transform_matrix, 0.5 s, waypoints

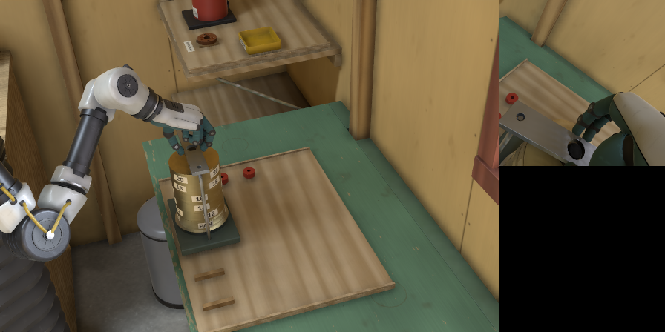R 413 -369 1033, 11 -3 -99, 79 -60 10, 31, tips 15 23 124, 24 69 125, 6 70 125, -10 43 56, -22 42 51. Base. Camera -370 -1209 1820, 60 53 -60, 62 -79 -7
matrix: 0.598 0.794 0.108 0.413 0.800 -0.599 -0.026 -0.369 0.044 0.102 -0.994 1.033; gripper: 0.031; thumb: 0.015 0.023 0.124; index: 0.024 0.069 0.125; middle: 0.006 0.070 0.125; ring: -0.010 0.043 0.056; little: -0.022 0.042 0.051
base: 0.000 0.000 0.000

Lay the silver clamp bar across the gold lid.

matrix: 0.599 0.794 0.108 0.412 0.800 -0.600 -0.026 -0.369 0.044 0.102 -0.994 1.013; gripper: 0.016; thumb: 0.016 0.039 0.121; index: 0.023 0.062 0.124; middle: 0.006 0.062 0.123; ring: -0.010 0.042 0.056
